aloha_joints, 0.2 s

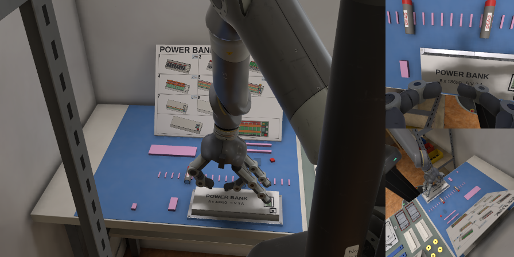R joints -33 37 -26 120 36 35 75, 520 109 72, 4 11 -99, -37 -92 -11, 24, tips 0 -25 158, 30 124 157, 0 23 161, -30 124 157. Torso joints 819. Base. Camera -308 340 860, 80 -17 -57, -24 -97 -5
[-0.570, 0.639, -0.454, 2.101, 0.632, 0.604, 1.303, 0.16, 0.000, -0.025, 0.158, 0.030, 0.124, 0.157, 0.000, 0.023, 0.161, -0.030, 0.124, 0.157, 0.819, 0.000, 0.000, 0.000]

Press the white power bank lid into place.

[-0.566, 0.638, -0.451, 2.102, 0.635, 0.602, 1.299, 0.16, 0.000, -0.025, 0.158, 0.030, 0.124, 0.158, 0.000, 0.023, 0.160, -0.030, 0.124, 0.157, 0.819, 0.000, 0.000, 0.000]
